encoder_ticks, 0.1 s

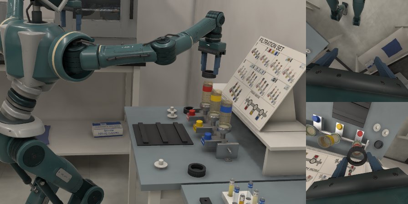R joints 100 50 -79 53 -96 109 -170, 544 -462 1011, 0 0 -100, 13 99 0, 58. L joints 145 48 -103 115 -46 101 -113, 308 185 1120, 0 0 -100, 0 100 0, 110. Torso joints 305. Base. Camera -724 -1324 1391, 69 64 -33, 69 -72 5
3189,2618,1152,2649,951,3293,109,58,3692,2599,877,3359,1529,3196,763,110,305,0,0,2048

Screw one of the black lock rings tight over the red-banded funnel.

3183,2621,1152,2656,952,3288,113,55,3692,2598,877,3359,1529,3196,763,110,305,0,0,2048
